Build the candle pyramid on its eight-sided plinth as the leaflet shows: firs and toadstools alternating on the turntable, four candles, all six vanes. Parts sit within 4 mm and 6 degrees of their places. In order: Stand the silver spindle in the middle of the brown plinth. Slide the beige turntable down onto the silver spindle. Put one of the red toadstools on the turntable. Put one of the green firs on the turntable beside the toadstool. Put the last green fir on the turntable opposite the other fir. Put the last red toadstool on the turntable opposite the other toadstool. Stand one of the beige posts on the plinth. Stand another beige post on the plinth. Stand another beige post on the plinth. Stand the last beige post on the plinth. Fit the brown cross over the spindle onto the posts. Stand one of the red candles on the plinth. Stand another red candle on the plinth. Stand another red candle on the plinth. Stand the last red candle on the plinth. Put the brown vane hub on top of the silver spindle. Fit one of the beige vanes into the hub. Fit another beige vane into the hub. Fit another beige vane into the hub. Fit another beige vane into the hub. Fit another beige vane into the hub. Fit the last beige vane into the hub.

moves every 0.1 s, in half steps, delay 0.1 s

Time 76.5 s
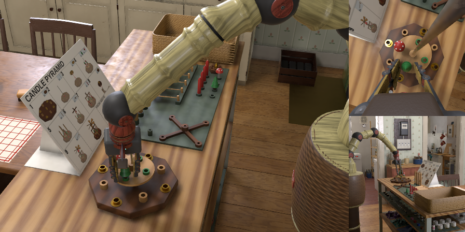C535 R467699472497596528599500512043e554571469

hold
hold
hold
hold
hold
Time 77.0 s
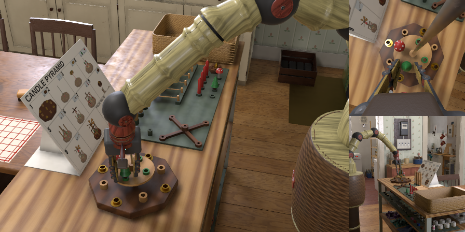C535 R467699471497596528599500512043e554571469

hold
hold
hold
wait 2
R504486502
R504472502
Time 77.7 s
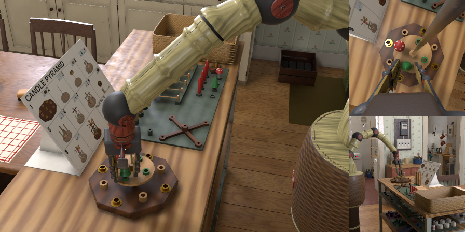C535 R467699471497596528599500512043e554571469

R501448502
R503428500
R501400502
R504382502
R504372502
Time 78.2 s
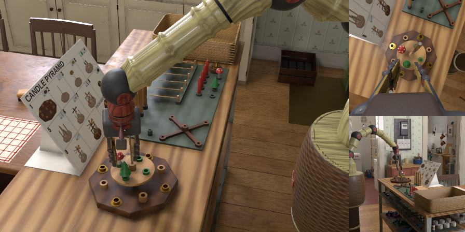C535 R467681471496596528599500512043e559564469

R503370500
R501368502
R501368504
R507374513500498497500
R515382524502494499500
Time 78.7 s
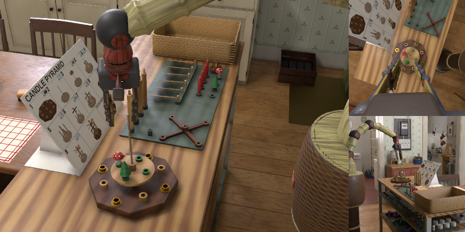C535 R467650472496596528599500512043e569551471

R526408543500490500500
R534438562500488500500
R544474582500484500500
R553502598500480500500
R557524604500476500500
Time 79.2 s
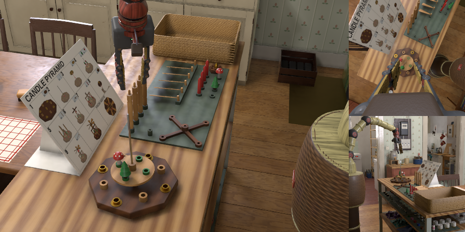C535 R475631487493596527597500524043e581540478

R559536606500476500500
R560542605502476499500
R559542603502476499500
R557542604500478500500
R559540606500478500500
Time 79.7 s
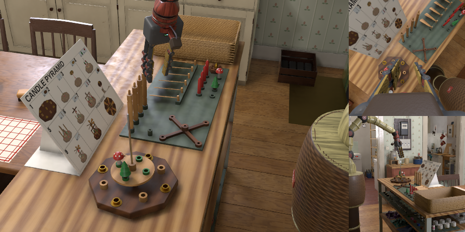C535 R490641515487596525589500545043e594535488

R559540606500476500500
R560542605500476500500
R559542606502476499500
R559540606502478499500
R557540604500478500500
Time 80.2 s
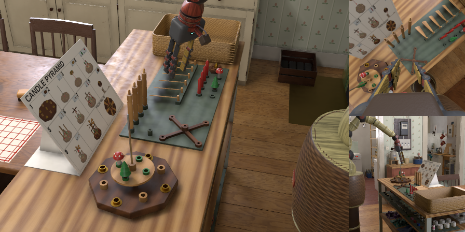C535 R503652541483596521578500562043e602534497

R559542603501476502500
R560542605503476500500
R560542605502476499500
R557542604502476499500
R556542602500476500500
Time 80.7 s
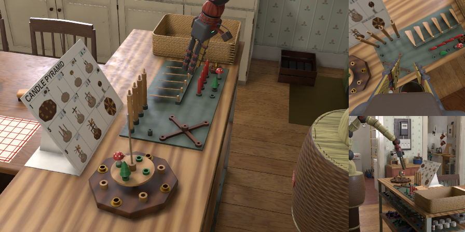C535 R519665572478596516561501579043e603537509

R558542601500478500500
R557540604503478500500
R558542601503476500500
R557544600502476499500
R554548596502476499500
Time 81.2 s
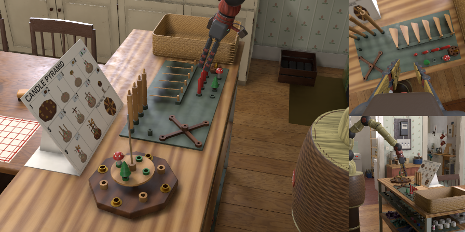C535 R534678601474596510542502591043e603544528

R552554590503478500500
R541558571503484500500
R531558549502488499500
R517548527502492499500
R510536510
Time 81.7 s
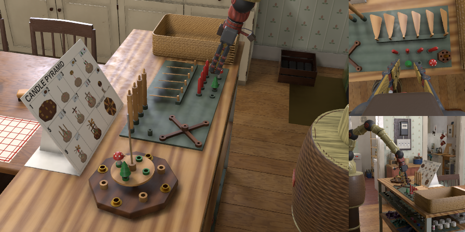C535 R545693622473596506527502596043e603557547

R503518500
R500506497503500500500
R500500497
hold
hold
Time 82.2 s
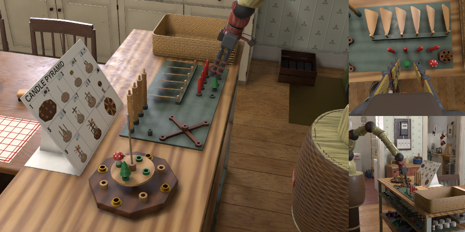C535 R545698622473596507527501596043e602561550

hold
hold
R501496494
R500496493
hold
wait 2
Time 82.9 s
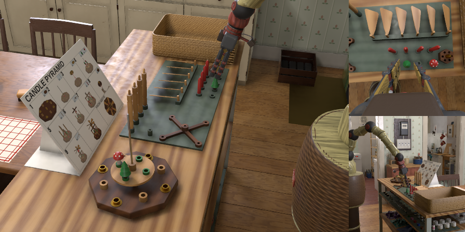C535 R545698622473596507527501596043e602561550

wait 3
R502506496
R502522496
R502544496
R502558496
R502556496
R502542496503500500500
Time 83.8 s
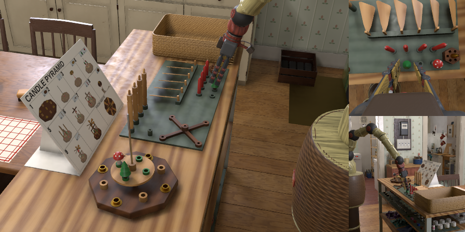C535 R545707622473596506527501596043e600566553

R502522496
R504510495
hold
hold
R500496497500500500460
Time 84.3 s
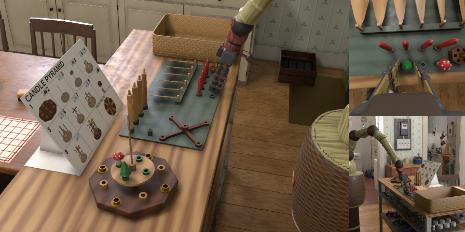C535 R545714621473596508527500596043e599570555

R500496497500500500460
R500496497500500500460
hold
R502496499500500500462
hold
hold
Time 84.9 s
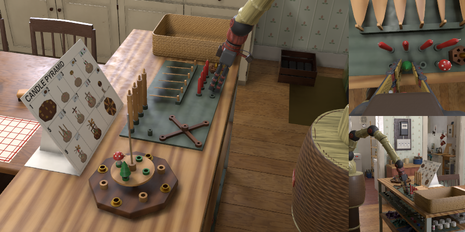C535 R545714621474596507527500596030e599570555

hold
hold
hold
hold
hold
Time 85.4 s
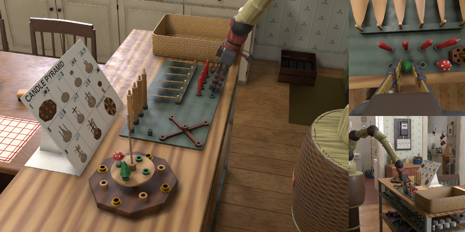C535 R545714622474596507527500596029e599570555

R500486497
R500472497
R501448494
R496432488500496500500
R486418470500490500500
R475416449500484500500
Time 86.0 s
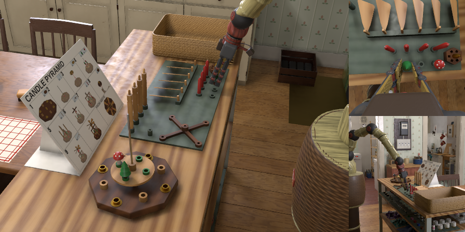C535 R545705621473596507526500597029e601564551

R460428428500478500500
R449448408498470501500
R444470395497466500500
R442482392498466501500
R442490392500464500500
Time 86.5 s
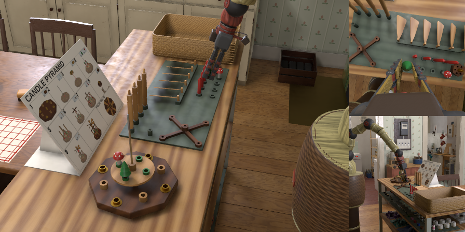C535 R534689601472596502504499600029e600553537

R442490392498464501500
R441490390498464501500
R441490390498466501500
R442490392498466501500
R442488392498464501500
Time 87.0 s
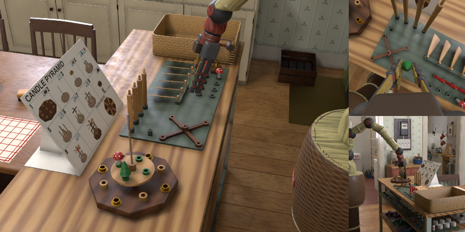C535 R520688575473596494475499597029e594550525

R442490392498464501500
R442490392498464501500
R442490392498464501500
R442490392498466501500
R442490392498466501500
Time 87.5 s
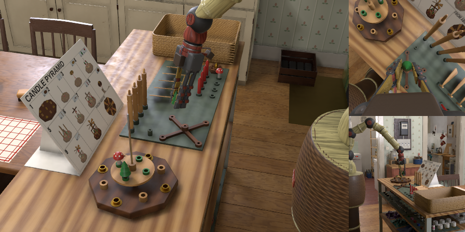C535 R502685543478596485442499582029e587549514

R440490393498464501500
R440490393498464501500
R440492393498466501500
R441496394498466501500
R445506399498466501500
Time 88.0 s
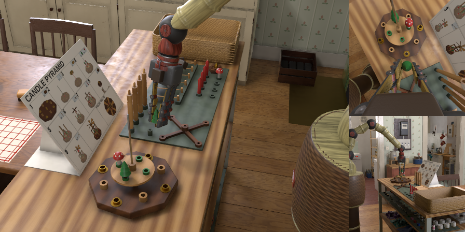C535 R487684514484596479419500559029e577552504

R455520417498472501500
R466532436500480503500
R480536462500488503500
R491530484498494501500
R499518498
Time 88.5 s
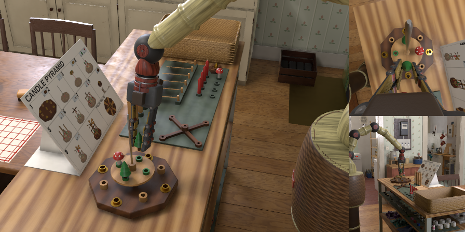C535 R476690493489597476408500540029e566559497

R501508502
R504502502
hold
hold
hold
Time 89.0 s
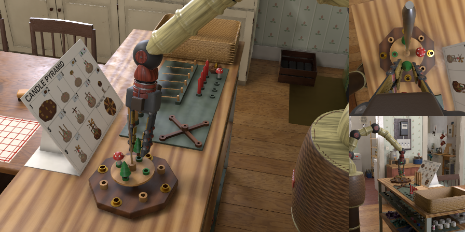C535 R475693493489596475408500539029e565561497

hold
hold
R503498505
hold
R503496505
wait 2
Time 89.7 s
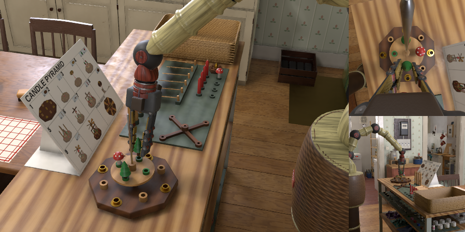C535 R475693493489596475408500539029e565561497

hold
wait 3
R501502502
R501508502
R501510502
R501508502
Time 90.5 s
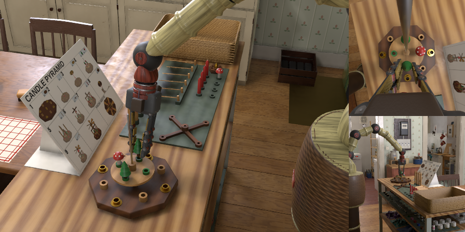C535 R475695493490596475408500539029e564562497

R504508502
R504508502
R504508502
R503508500498498501500
hold
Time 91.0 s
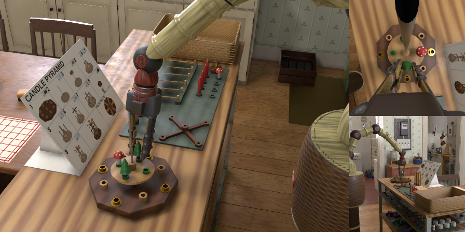C535 R475697494489596475408499539029e563564498

R503508498
hold
hold
hold
hold
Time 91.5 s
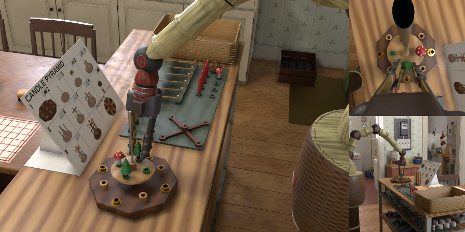C535 R475697494489596475408499538029e563564498

R505506497
R505504497
R505500497
R505494497
R505486497
R503482498
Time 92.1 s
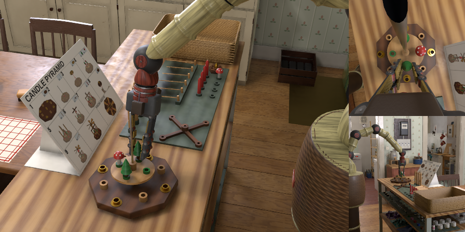C535 R475697494489596475408499538029e563564498

R503484500
R504490502
hold
hold
hold
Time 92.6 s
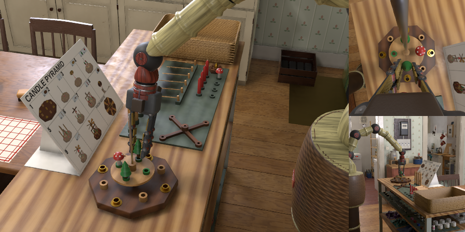C535 R475695493489596475408500538029e564562497

hold
hold
hold
hold
hold
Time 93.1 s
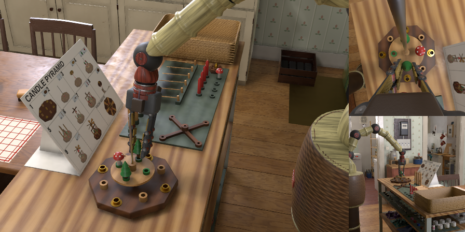C535 R475695493489596475408500538029e564562497

hold
hold
hold
hold
hold
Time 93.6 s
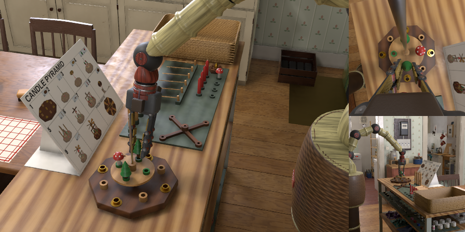C535 R475695493489596475408500538029e564562497

hold
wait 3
R502498503
R501500504
R501500502
R501500502
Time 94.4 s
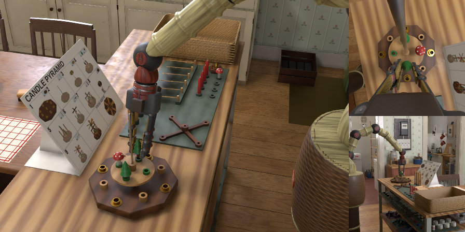C535 R475695494489596475408500538029e564563498

hold
hold
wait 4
R503498500
R504498499
R504500499
